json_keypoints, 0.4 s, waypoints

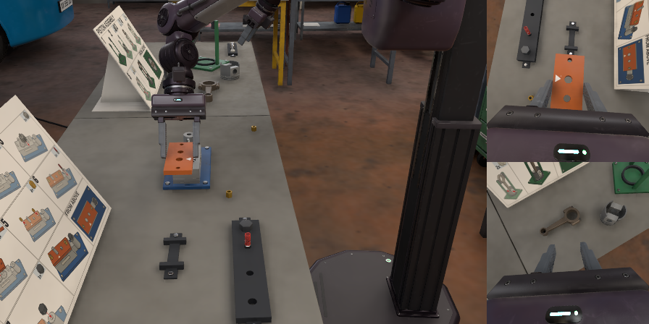R 463 -370 200, 51 -19 -84, -34 -94 0, 45. L 558 349 128, -6 55 -83, 99 11 0, 56. Base. Camera 369 1248 576, 5 -89 -46, -100 -6 0
{"right": {"points": [401.9, -346.9, 300.5, 474.3, -339.1, 199.8, 452.2, -399.9, 200.0]}, "left": {"points": [565.3, 283.2, 228.2, 595.8, 353.1, 128.1, 520.5, 345.1, 128.2]}, "base": [0.0, 0.0, 0.000]}

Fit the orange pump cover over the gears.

{"right": {"points": [401.8, -347.6, 300.1, 474.3, -339.9, 199.4, 452.2, -400.7, 199.6]}, "left": {"points": [575.4, 154.8, 232.0, 600.9, 224.0, 131.8, 535.4, 217.1, 131.9]}}
